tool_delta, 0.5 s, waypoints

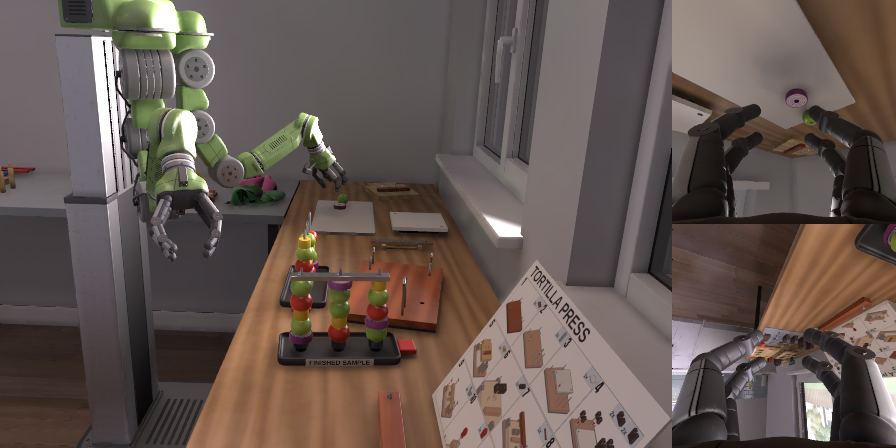R -246 338 945, 25 72 -65, 93 0 36, 44, tips 18 -30 147, 18 30 147, -18 30 146, -18 -30 147. L 1 465 2021, 38 85 37, -70 0 71, 52, tips 19 34 146, 18 -34 147, -18 -34 146, -18 34 146. Base. Camera 585, 1 29 96, 100 -2 0

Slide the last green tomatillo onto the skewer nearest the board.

R500500499500500500501t500500500i500500500m500500500r500500500 L407569587490499485500t500500500i500499500m500500500r500500500
